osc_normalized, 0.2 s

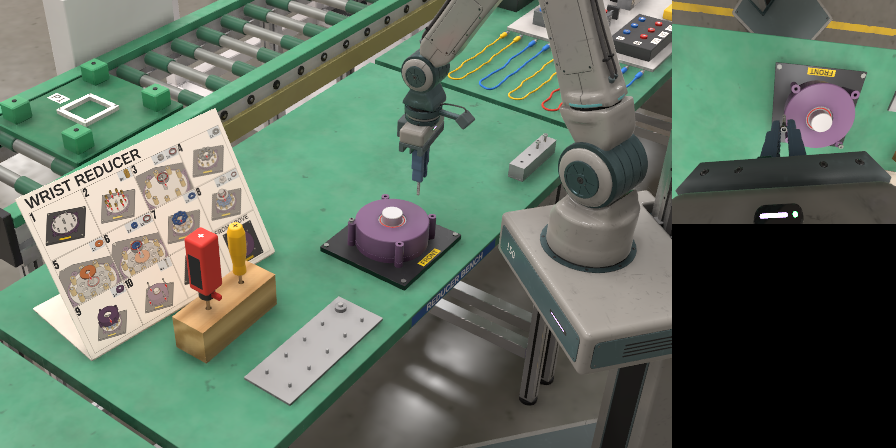R 277 -281 136, 0 0 -100, 66 75 0, 10. Base. Camera 811 1182 1152, -20 -78 -59, -97 25 0

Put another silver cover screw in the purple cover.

[0.020, 0.027, 0.018, 0.000, 0.000, 0.000, 1.00, 0.000, 0.000, 0.000]
